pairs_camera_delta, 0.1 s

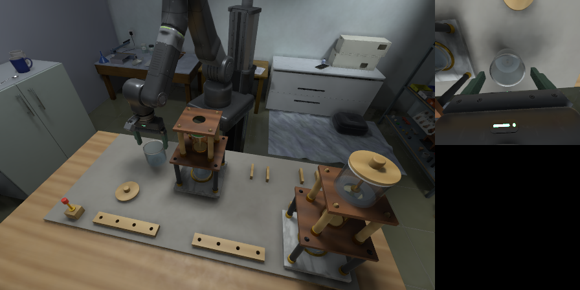R -259 -6 795, -2 74 67, -98 -15 14, 101. Base. Camera 655, 2 -74 -67

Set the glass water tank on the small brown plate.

position x=-1 y=+15 z=+14 | base forward=+0 left=+0 turn_left=+0.0
